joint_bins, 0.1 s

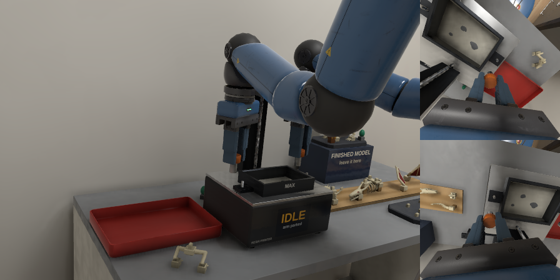R joints -14 12 95 0 -107 3, 491 -110 168, 0 0 -100, -19 98 0, 26. L joints -18 17 88 0 -105 34, 516 75 170, 0 0 -100, -27 96 0, 26. Torso joints 818. Base. Camera -119 660 420, 75 -61 -24, -61 -79 7

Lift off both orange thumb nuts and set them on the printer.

129 130 125 128 130 162 1 129 132 122 128 131 127 0 128 128 128 128
